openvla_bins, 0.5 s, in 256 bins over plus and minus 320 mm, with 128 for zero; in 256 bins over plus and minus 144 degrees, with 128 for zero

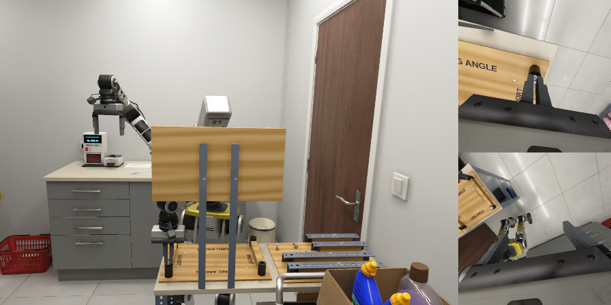R -514 -88 1300, -3 98 17, -98 -6 20, 110. L -214 379 1072, -3 98 18, -100 -2 -8, 6. Base. Camera 631, 3 -98 -17

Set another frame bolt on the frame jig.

128 128 128 128 128 128 255 128 129 128 128 128 128 47 128 128 128
